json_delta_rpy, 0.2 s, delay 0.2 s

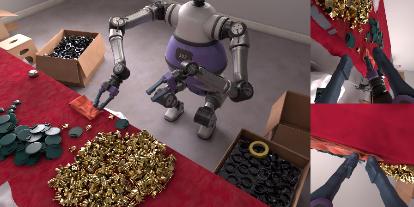R 770 -112 763, 87 -2 -50, 0 100 -4, 16. L 638 126 865, 84 -38 -38, 34 -16 93, 40. Camera 1277 643 1590, -57 -45 -69, -60 80 -2

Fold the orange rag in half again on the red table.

{"right": {"position": {"x": -15.2, "y": -4.9, "z": 21.3}, "rotation": {"roll": -0.7, "pitch": -0.7, "yaw": 1.5}, "grip": 0.43}}
